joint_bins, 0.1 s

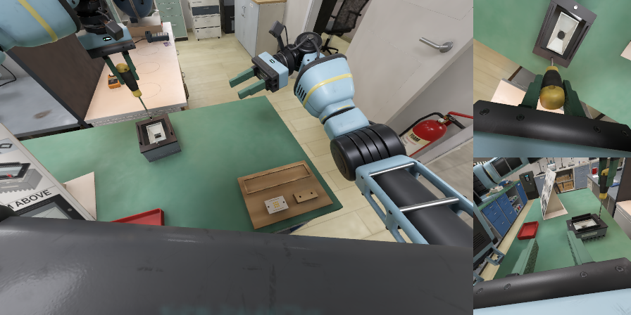R joints 92 0 -29 43 -74 102 -75, 565 26 247, -45 85 -26, 88 47 0, 50. L joints 126 36 -95 52 -83 100 -123, 626 372 233, -1 0 -100, -67 75 1, 33. Torso joints 446. Base. Head 4 55. Camera 162 4 489, 58 4 -82, 6 -100 0

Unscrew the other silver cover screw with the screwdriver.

128 128 128 128 128 128 128 116 128 129 128 130 128 128 173 1 128 128 128 128 128 128
